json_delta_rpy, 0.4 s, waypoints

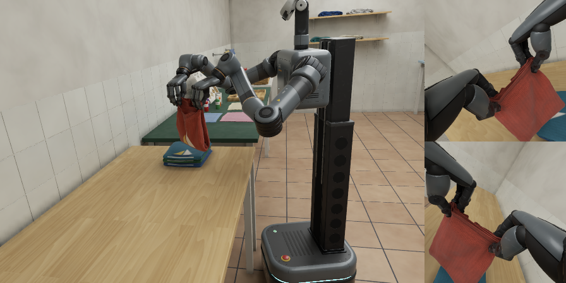R 616 43 302, 2 25 -97, 58 79 21, 0, tips 16 35 123, 24 49 125, 6 51 126, -13 47 121. L 532 131 300, 24 -1 -97, -88 -43 -21, 0, tips 13 -35 123, 24 -48 124, 6 -51 126, -13 -47 121. Base. Camera 514 1440 586, -2 -94 -33, -100 5 -7

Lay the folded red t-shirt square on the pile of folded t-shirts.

{"right": {"position": {"x": 20.5, "y": 9.0, "z": -5.0}, "rotation": {"roll": 1.7, "pitch": -1.8, "yaw": 7.9}, "thumb": {"thumb_x": 6.1, "thumb_y": 35.6, "thumb_z": -17.0}, "index": {"index_x": -2.0, "index_y": -21.4, "index_z": -11.1}, "middle": {"middle_x": 0.0, "middle_y": -14.2, "middle_z": -8.7}, "ring": {"ring_x": -0.1, "ring_y": 0.7, "ring_z": 0.0}}, "left": {"position": {"x": 7.9, "y": -2.4, "z": -2.0}, "rotation": {"roll": 0.9, "pitch": -2.0, "yaw": 7.2}, "thumb": {"thumb_x": 8.6, "thumb_y": -34.0, "thumb_z": -16.5}, "index": {"index_x": -1.9, "index_y": 20.8, "index_z": -10.6}, "middle": {"middle_x": 0.0, "middle_y": 14.7, "middle_z": -8.2}, "ring": {"ring_x": -0.1, "ring_y": -0.7, "ring_z": 0.0}}}
